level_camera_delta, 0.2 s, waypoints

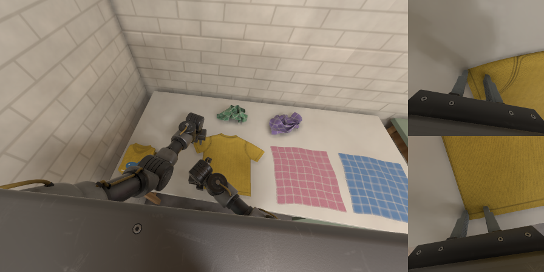R -11 784 212, 1 100 3, 99 -1 -16, 34. L -43 784 462, 0 100 4, 99 1 -17, 36. Base. Head 6 57. Camera 1598, 0 84 54, 100 0 0

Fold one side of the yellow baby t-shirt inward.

R501502500500500501493 L501503500499500500496 B500500500 E500500
